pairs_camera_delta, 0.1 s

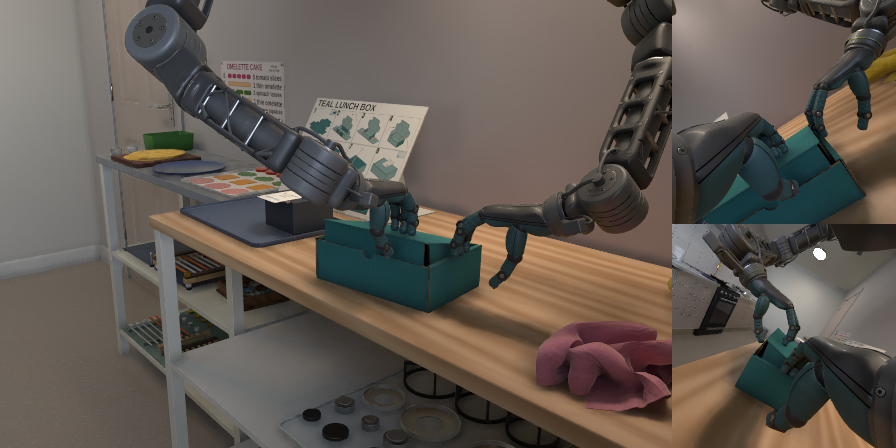R 218 63 969, -39 80 45, -67 -59 46, 60, tips 15 9 125, 21 84 125, 4 85 125, -12 84 122. L 99 24 995, 28 79 54, -60 59 -55, 43, tips 15 -18 124, 21 -76 125, 4 -77 125, -12 -75 121. Base. Camera 1250, 0 -96 -27

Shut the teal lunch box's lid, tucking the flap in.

R: position x=+1 y=+12 z=+3 rotation rx=-2.1 ry=+0.2 rz=-1.7 grip=-15 thumb thumb_x=+0 thumb_y=+0 thumb_z=+0 index index_x=+0 index_y=+0 index_z=+0 middle middle_x=+1 middle_y=-18 middle_z=-1 ring ring_x=+0 ring_y=+0 ring_z=+0 | L: position x=-4 y=+7 z=-3 rotation rx=-7.0 ry=-1.7 rz=+6.3 grip=+10 thumb thumb_x=+0 thumb_y=+6 thumb_z=+0 index index_x=+0 index_y=-5 index_z=+0 middle middle_x=+1 middle_y=-6 middle_z=+0 ring ring_x=+0 ring_y=-6 ring_z=+0 | base forward=+0 left=+0 turn_left=+0.0
